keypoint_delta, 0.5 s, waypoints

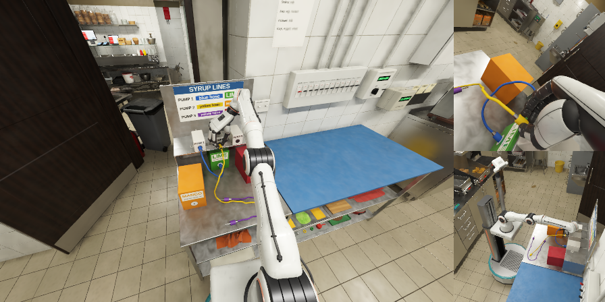R -41 551 732, -3 100 6, -90 -1 -43, 11, tips 26 53 175, 34 86 179, 10 84 179, -14 58 88, -30 56 80. Base. Camera 794, 0 64 77, 100 0 0

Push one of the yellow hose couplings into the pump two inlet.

R478506497527494507548501517t497503499i499494498m499495498r500500500l500500500 B500500499
